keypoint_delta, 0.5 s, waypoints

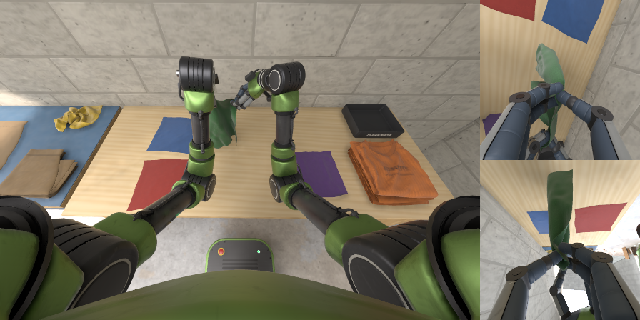R -17 405 514, -66 74 15, -11 11 -99, 0, tips 0 -4 141, 12 6 144, -12 5 143. L -109 404 516, 0 94 34, -14 -34 93, 0, tips 0 3 141, 12 -4 144, -12 -6 144. Base. Head 0 58. Camera 771, 0 85 53, 100 0 0

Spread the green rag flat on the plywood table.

R501501500499499499499499499t500515492i500487494m500488494 L501500500499500500499500500t500485491i500514493m500513494 B500500500 E501501
